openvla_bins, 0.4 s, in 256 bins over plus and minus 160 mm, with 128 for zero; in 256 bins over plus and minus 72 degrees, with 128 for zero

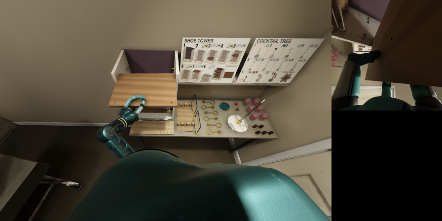R -128 -67 595, 51 -81 28, -3 -34 -94, 7, tips 0 -24 152, 5 3 147, -5 3 149. Base. Head -23 56. Camera 931, 0 -56 -83

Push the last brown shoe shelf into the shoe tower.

128 80 166 121 128 128 51 128 128 128 128 128 128 128 127 128 128 128 128 128 128
